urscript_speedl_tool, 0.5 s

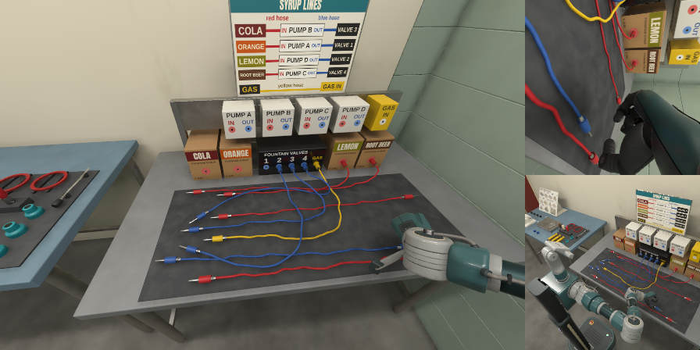R 429 496 288, 71 70 6, -7 -1 100, 16, tips 17 25 106, 17 69 108, 6 44 74, -10 40 66, -22 40 59. Base. Head -6 41. Camera 565, 0 66 75, 100 0 0

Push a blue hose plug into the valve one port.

speedl(in_tool([0.059, 0.023, 0.110, 0.10, 0.01, -0.07]), a=5)
rq_move(210)
set_thumb([0.000, 0.000, 0.000])
set_index([0.000, 0.000, 0.000])
set_middle([0.000, 0.000, 0.000])
set_ring([0.000, 0.000, 0.000])
set_little([0.000, 0.000, 0.000])
set_base([0.000, 0.000, 0.000])
set_head([0.00, 0.00])
